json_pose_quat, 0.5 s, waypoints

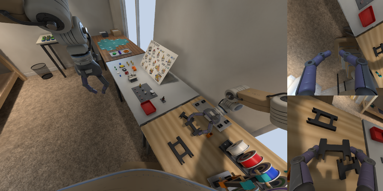R 365 -304 838, -26 69 -67, 78 56 28, 80, tips 0 -51 146, 0 46 146. L 403 216 1092, 0 0 -100, 0 -100 0, 20, tips 0 19 146, 0 -18 147. Base. Camera 99 1 1406, 67 2 -74, 3 -100 0
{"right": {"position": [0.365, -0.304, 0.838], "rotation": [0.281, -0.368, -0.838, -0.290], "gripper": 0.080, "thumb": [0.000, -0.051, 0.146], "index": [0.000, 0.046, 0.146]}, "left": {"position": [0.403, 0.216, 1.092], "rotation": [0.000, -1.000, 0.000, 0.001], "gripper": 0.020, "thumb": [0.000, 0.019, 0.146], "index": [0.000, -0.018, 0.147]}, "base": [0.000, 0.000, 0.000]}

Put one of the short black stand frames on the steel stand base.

{"right": {"position": [0.459, -0.365, 0.868], "rotation": [0.001, -0.130, -0.945, -0.299], "gripper": 0.065, "thumb": [0.000, -0.007, 0.136], "index": [0.000, -0.012, 0.124]}, "left": {"rotation": [0.000, -1.000, 0.000, 0.000], "thumb": [0.000, 0.018, 0.146]}}
